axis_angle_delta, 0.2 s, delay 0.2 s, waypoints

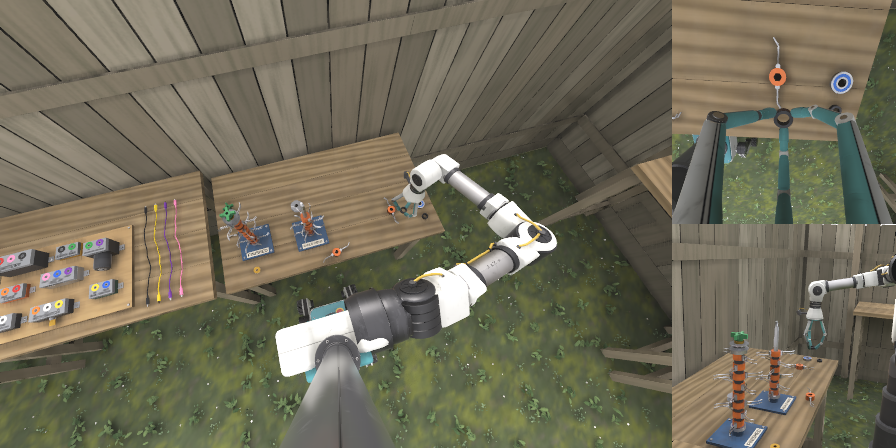R 418 -441 122, 0 0 -100, -44 -90 0, 24, tips 0 -20 198, 16 9 198, -16 9 198. Base. Camera 47 -27 1163, 35 -9 -93, -27 -96 -1

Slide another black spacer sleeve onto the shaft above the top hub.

position: 0.9 9.3 8.3; rotation: 0.41 0.91 -0.04 0.3; gripper: 1.0; thumb: 0.0 0.7 -0.2; index: -1.1 -0.6 -0.3; middle: 1.1 -0.6 -0.3
base: 0.0 0.0 -0.1
